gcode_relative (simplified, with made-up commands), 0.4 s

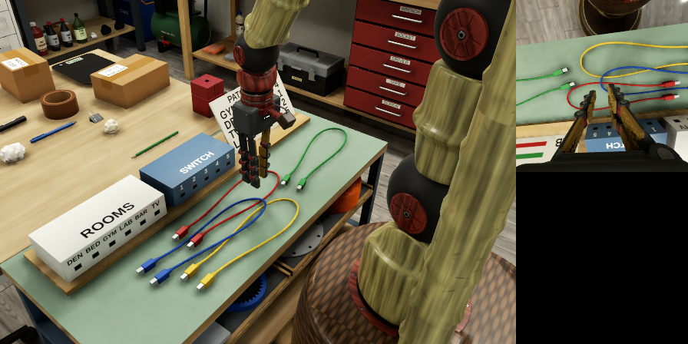R 424 -125 81, 0 0 -100, 9 100 0, 26. Base. Camera -49 496 670, 48 -64 -60, -79 -61 0

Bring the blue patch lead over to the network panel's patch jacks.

G91 G1 X-3.4 Y0.8 Z-24.5 A0.0 B0.0 C0.5 S32.6
